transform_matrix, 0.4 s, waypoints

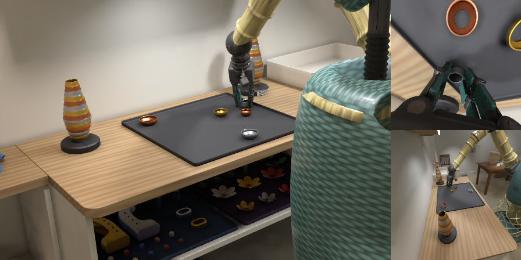R 810 -377 32, 20 -27 -94, 80 59 0, 30. Camera -550 919 669, 73 -57 -37, -63 -77 -5
matrix: -0.560 0.804 0.200 0.810 0.756 0.595 -0.273 -0.377 -0.339 -0.001 -0.941 0.032; gripper: 0.030

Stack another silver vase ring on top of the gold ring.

matrix: -0.560 0.804 0.201 0.810 0.756 0.595 -0.273 -0.373 -0.339 -0.001 -0.941 0.063; gripper: 0.026
